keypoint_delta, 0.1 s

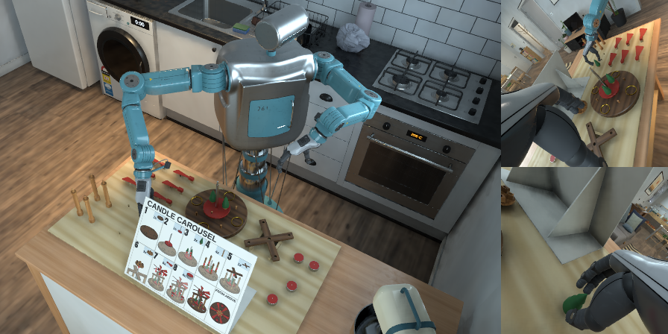R -281 1307 1050, 13 99 -1, -14 1 -99, 35, tips 15 22 125, 24 72 126, 7 72 125. L 240 1083 1112, 0 100 0, 93 0 36, 96, tips 15 12 123, 21 -106 124, 4 -106 125. Base. Camera 2264, 5 70 71, 100 -8 0

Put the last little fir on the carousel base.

R500518500500499505499499496t500500500i500499500m500500500 L500500500 B500500500
